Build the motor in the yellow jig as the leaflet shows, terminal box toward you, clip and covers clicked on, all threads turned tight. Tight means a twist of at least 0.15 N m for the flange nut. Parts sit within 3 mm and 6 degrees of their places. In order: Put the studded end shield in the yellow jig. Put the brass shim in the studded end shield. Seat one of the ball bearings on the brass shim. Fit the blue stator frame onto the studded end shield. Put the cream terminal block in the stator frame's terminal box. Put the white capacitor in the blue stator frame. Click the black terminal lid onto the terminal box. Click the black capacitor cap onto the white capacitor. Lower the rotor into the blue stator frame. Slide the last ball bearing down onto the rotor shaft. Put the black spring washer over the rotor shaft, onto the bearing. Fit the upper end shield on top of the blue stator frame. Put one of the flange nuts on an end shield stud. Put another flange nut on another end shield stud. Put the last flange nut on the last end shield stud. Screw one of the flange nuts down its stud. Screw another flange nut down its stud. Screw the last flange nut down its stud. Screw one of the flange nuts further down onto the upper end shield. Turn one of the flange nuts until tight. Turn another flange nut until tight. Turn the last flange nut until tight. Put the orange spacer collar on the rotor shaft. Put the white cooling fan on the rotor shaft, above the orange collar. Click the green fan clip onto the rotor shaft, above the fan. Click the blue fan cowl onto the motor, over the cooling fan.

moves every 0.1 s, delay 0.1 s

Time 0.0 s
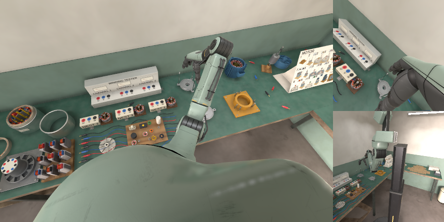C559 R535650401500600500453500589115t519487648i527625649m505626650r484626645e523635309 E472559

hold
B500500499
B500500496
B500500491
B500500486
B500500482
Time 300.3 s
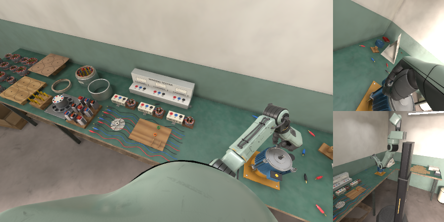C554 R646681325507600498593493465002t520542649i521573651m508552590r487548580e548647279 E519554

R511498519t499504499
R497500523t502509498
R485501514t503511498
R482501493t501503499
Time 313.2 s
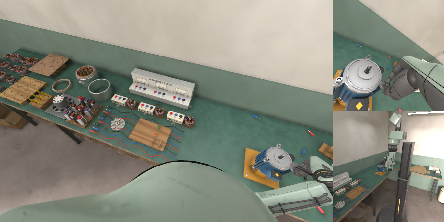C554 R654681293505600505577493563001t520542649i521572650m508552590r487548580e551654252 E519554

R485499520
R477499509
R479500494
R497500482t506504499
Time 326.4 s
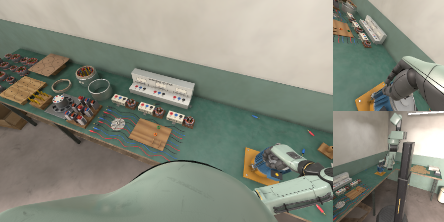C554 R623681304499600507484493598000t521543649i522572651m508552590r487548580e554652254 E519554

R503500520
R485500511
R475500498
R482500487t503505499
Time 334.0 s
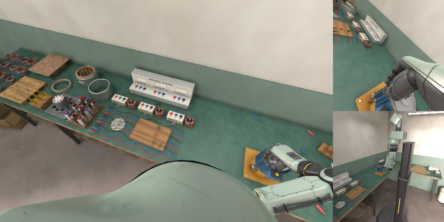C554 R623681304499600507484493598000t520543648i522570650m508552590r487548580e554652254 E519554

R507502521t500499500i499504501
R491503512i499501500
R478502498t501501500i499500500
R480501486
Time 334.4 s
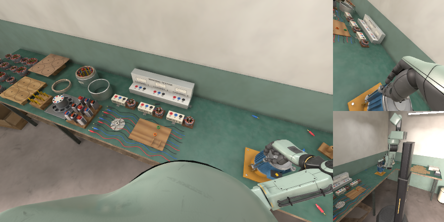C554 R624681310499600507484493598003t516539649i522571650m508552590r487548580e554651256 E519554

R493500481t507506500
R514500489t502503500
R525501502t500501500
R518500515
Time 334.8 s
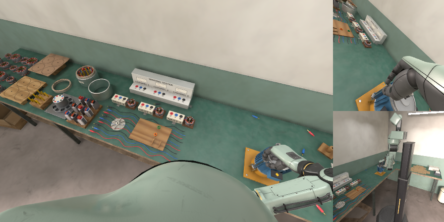C554 R623681304499600507484493598001t520542649i521571650m508552590r487548580e555652254 E519554

R504500520
R484500511
R474501500t497503499
R480502493t502506499
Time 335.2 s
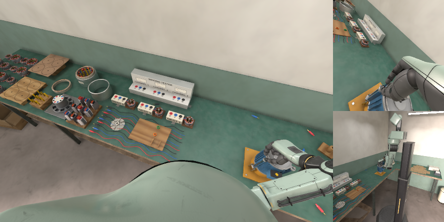C554 R624681310499600507484493598006t517537650i521571650m508552590r487548580e555651256 E519554

R493500491t502507498
R501494493t501502500
R504489497t501500500
R509490501
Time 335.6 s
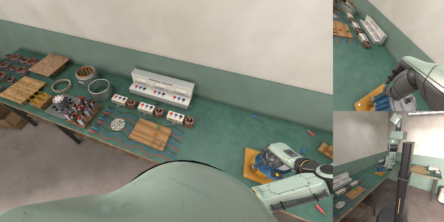C554 R620680306499600507484493598000t519543648i521571650m508552590r487548580e551653254 E519554

R514494503t500499500
R516496504
R515498504
R509499502
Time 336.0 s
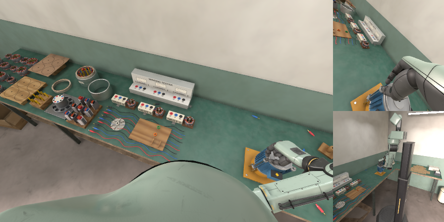C554 R625677307499600507484493598001t519542649i521571650m508552590r487548580e557650255 E519554

hold
hold
hold
hold
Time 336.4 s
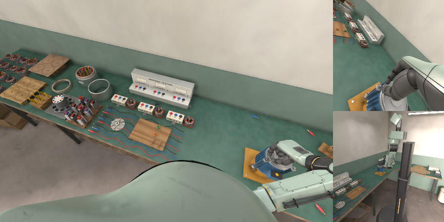C554 R627677308499600507484493598001t519542649i521571650m508552590r487548580e559649256 E519554

R501500500
R504495499500503500500
R508487496500509500500
R514480492500516500500
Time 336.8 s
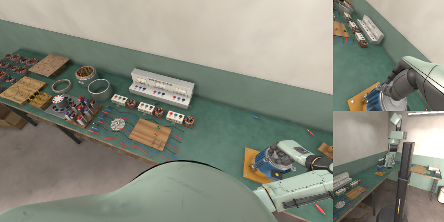C554 R628676308499600507486493599001t519542649i521571650m508552590r487548580e559649256 E519554

R520478489500523500500
R525480487500527500500
R526485486500528500500
R526495487500528499500
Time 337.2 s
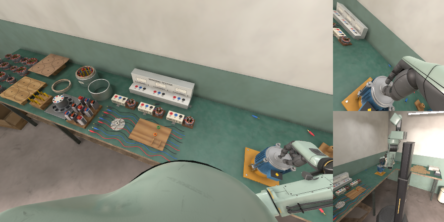C554 R636667303501600507518493598001t519542649i521571650m508552590r487548580e559649254 E519554

R525507487500528499500
R525516487500528499500
R525523487499528499500
R522526489499523499500
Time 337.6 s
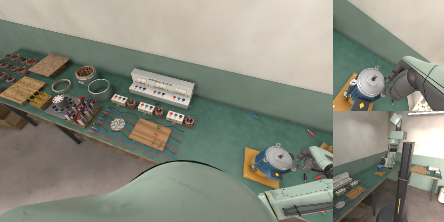C554 R648668297504600506557493582001t519542649i521571650m508552590r487548580e556650252 E519554

R515524492499517499500
R508520496500510499500
R503517499500504499500
R500512500
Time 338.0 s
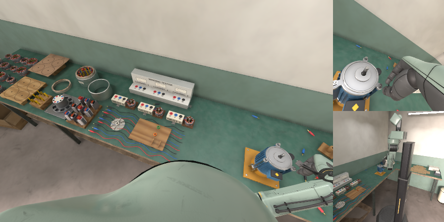C554 R655678293505600505577493564001t519542649i521571650m508552590r487548580e553653252 E519554

hold
hold
hold
hold
hold
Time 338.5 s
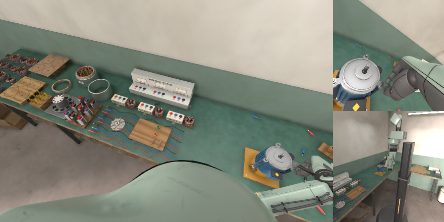C554 R655681293506600504577493563001t519542649i521571650m508552590r487548580e552653252 E519554

R500501501
hold
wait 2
R503499503
R504498508
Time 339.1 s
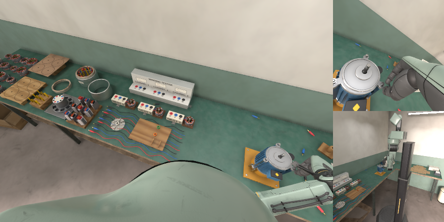C554 R655682294506600504577493563001t519542649i521571650m508552590r487548580e552653252 E519554

R495499515500500501500
R485499517
R479499506500500500500
R479500493t509505500
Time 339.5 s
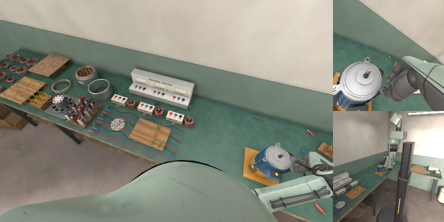C554 R654681298505600504577493563004t512538649i521571650m508552590r487548580e551653254 E519554

R496500482
R514501480t501501500
R524501490i500498499
R521502503
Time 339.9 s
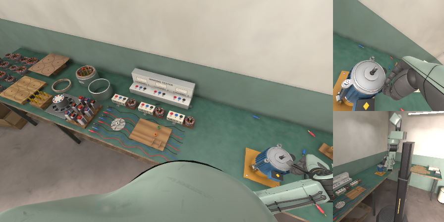C554 R652681293506600505577493564002t520542649i521575651m508552590r487548580e550655251 E519554

R503500517
R485499521
R477499509
R479500494t508503500
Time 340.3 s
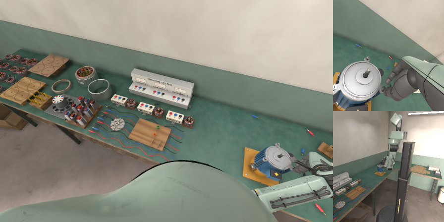C554 R654681298505600504577494563003t511539649i522570650m508552590r487548580e551653254 E519554

R497500481t505503499
R514501480t501501500
R523501491i499499500
R522503503t499500500
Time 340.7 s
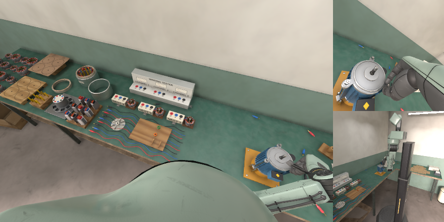C554 R652680294506600505577492564001t520542649i522572650m508552590r487548580e550655251 E519554

R504501517
R486499520
R477498508
R478499494t508503500
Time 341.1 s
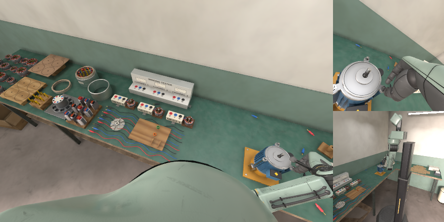C554 R654681298505600504577494563003t511539648i521571650m508552590r487548580e550653254 E519554

R497500482t505504500
R515502480t501501500
R523502490
R521504504
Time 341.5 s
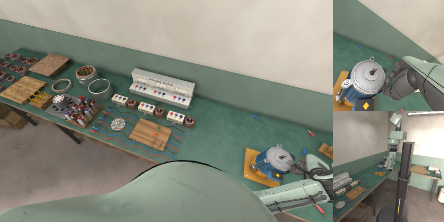C554 R652680294506600505577492564000t520542649i522571650m508552590r487548580e550655251 E519554

R504501518
R486499520
R477498508
R479499493t508504500
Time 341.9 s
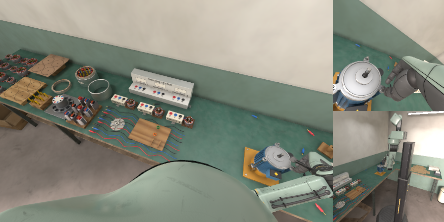C554 R654681298505600504577494563004t513538649i521571650m508552590r487548580e551653254 E519554

R497500482
R514501480t501501500
R522502491
R518502507i501494499
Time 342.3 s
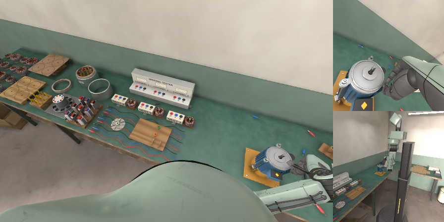C554 R652681293506600504577493563002t520542649i521575651m508552590r487548580e549655251 E519554

R502499519i500499500
R485499521
R478499508
R479499493
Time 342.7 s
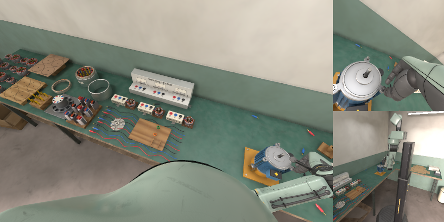C554 R654681298505600504577494563004t512538649i521570650m508552590r487548580e551653254 E519554

R497500481t504503499
R513501479t500501500
R519502486
R514501497i501493498
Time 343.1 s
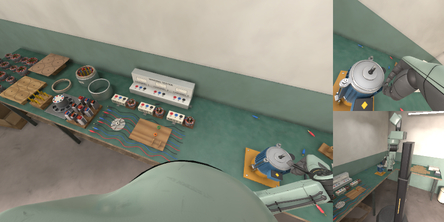C554 R652681293506600504577493563003t520542649i521576652m508552590r487548580e550655251 E519554

R507494503i500498499
R500490504
R497489502i500501500
R498491500
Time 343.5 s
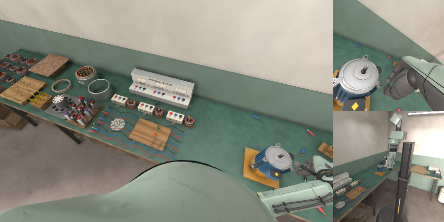C554 R655679293505600504577493563000t519542649i521570650m508552590r487548580e553653252 E519554

R499495500
hold
hold
hold
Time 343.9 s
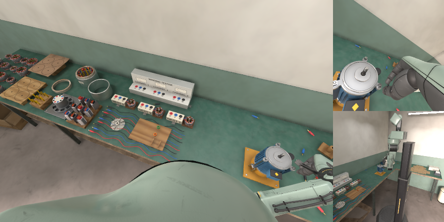C554 R654677293505600504577493563000t519542649i522570650m508552590r487548580e552653253 E519554

R499493508500506500500
R498487516500514500500
R495486525500521500500
R493488533500525500500
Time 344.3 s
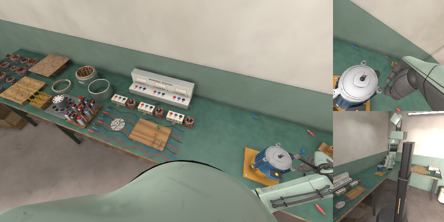C554 R654674297505600504583493555000t519542649i522570650m508552590r487548580e552653255 E519554

R493491536499527500500
R494494536499528499500
R494497536500529499500
R494501535500528500500
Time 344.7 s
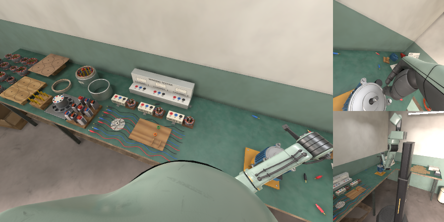C554 R652670311506600501598493518000t519542649i522570650m508552590r487548580e550652266 E519554

R494508535499528500500
R494514533499526500500
R496518526500520500500
R498519516500513500500
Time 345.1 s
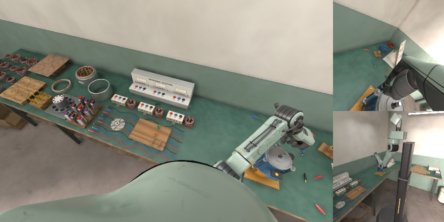C554 R649673326506600498597493476000t519542649i522570650m508552590r487548580e551646280 E519554

R499517506
R499513501
R500507499
R500503500
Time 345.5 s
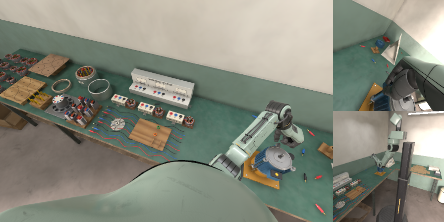C554 R648680331506600497593493465000t519542649i522570650m508552590r487548580e551644284 E519554

hold
hold
R494499501500501499500
R488499500
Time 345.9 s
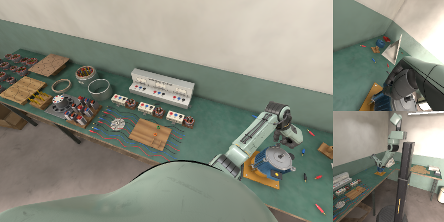C554 R648681331506600497593493465000t519542649i522570650m508552590r487548580e551644284 E519554

R488500489
R493500478
R505501476
R515502481
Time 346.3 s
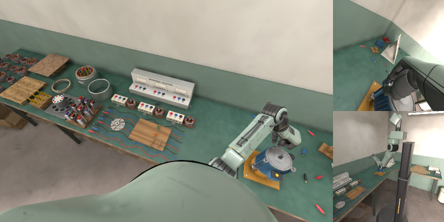C554 R645680327508600498593492465000t519542649i523570650m508552590r487548580e547648280 E519554

R517500502i499498500
R511501519
R497502522500500500500t502506498
R485500513t504508498
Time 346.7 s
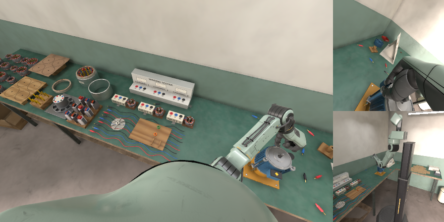C554 R650681328506600497593493464007t516535650i521571650m508552590r487548580e552644283 E519554

R482500493
R489498477t501500500
R504499477t500499500
R516503483i499499499
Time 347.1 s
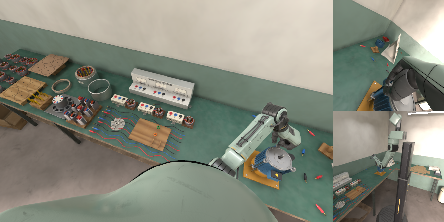C554 R645680327508600498593492465000t520543648i522572651m508552590r487548580e547648280 E519554

R518501505
R511501521t499501500i500499500
R496501523
R484500513t505509499
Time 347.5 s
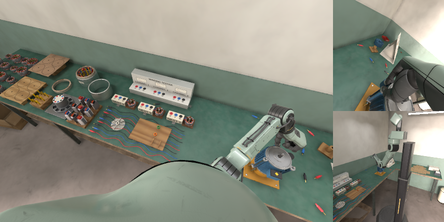C554 R650681328506600497593494464007t515535649i521570650m508552590r487548580e552644283 E519554

R482500492t502503500
R489498477t500501500
R504499477t500499500
R516503483
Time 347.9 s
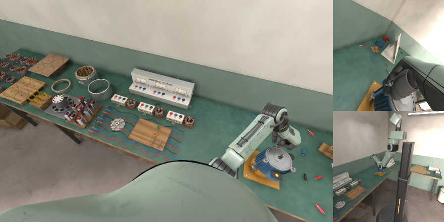C554 R645680327508600498593492465000t520543649i523570650m508552590r487548580e547648280 E519554

R517504501i499500499
R511501520
R496502522t503505499
R485500513t506508499
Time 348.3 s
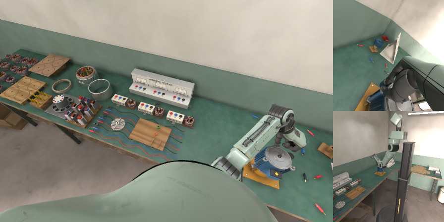C554 R650681328506600497593494464007t514535650i521570650m508552590r487548580e552645283 E519554

R483500493
R489498478t501501500i500500501
R504499477t500499500
R516501485t499499500
